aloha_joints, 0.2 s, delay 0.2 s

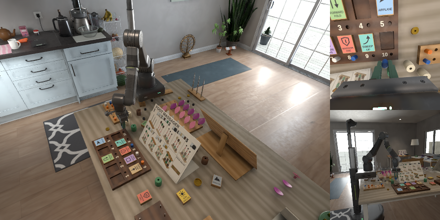R joints 40 50 91 0 40 50, 391 -364 115, -1 0 -100, -100 -1 1, 18. Torso joints 532. Base. Camera 1301 -629 1042, -63 42 -65, 53 84 3
[0.697, 0.868, 1.582, -0.005, 0.696, 0.871, 0.16, 0.532, 0.000, 0.000, 0.000]

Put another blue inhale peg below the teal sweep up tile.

[0.633, 0.988, 1.469, -0.007, 0.683, 0.943, 0.00, 0.532, 0.000, 0.000, 0.000]
